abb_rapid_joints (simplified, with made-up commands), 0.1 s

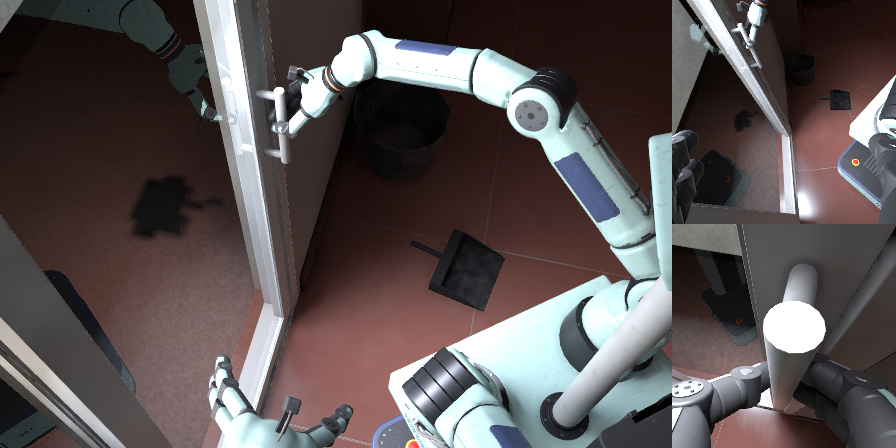R joints -30 60 -4 59 1 43 37, 767 228 1076, 34 56 -76, 86 -51 0, 6, tips 0 -18 175, 15 3 175, -15 18 178. L joints 13 -51 -37 104 -33 114 -44, 114 486 1317, 66 -34 -67, -62 -75 -23, 152, tips 0 92 177, 15 -91 178, -15 -91 178. Torso joints 532. Camera -208 554 2275, 48 -23 -85, -43 -90 0
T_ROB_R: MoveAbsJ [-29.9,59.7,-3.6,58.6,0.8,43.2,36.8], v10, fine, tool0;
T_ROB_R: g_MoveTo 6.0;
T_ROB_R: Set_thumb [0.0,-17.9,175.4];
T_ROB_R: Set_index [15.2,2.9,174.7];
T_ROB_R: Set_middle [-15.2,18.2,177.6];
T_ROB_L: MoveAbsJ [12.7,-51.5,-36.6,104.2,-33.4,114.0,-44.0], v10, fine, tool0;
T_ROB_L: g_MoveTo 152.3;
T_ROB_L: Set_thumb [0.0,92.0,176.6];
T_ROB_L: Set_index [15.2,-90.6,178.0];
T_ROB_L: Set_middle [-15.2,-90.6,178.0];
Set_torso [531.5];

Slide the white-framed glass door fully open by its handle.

T_ROB_R: MoveAbsJ [-30.1,59.3,-3.7,59.3,0.9,42.7,37.1], v30, fine, tool0;
T_ROB_R: g_MoveTo 0.0;
T_ROB_R: Set_thumb [0.0,8.8,161.2];
T_ROB_R: Set_index [15.2,-11.6,167.4];
T_ROB_R: Set_middle [-15.2,-7.8,166.6];
T_ROB_L: MoveAbsJ [12.7,-51.5,-36.6,104.2,-33.5,114.0,-44.0], v10, fine, tool0;
